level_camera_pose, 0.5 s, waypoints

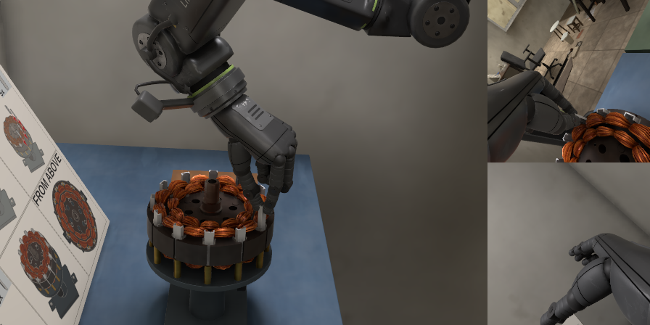R -156 183 996, -63 -12 -77, -77 -5 64, 81, tips 13 -10 103, 18 89 104, 3 90 105, -11 90 102, -24 88 86. L 43 387 652, 10 99 5, -90 7 44, 0, tips 12 -34 104, 14 -45 106, 5 -37 56, -8 -35 50, -18 -34 45. Base. Camera 572, 3 46 89, 100 -6 0
R461546499437488423423495564081t500500500i500500500m500500500r500500500l500500500 L511597413510599505410507544000t500500500i500500500m500500500r500500500l500500500 B500500500

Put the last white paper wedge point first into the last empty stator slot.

L511599413511599504411508544000t501493497i501508497r500501500
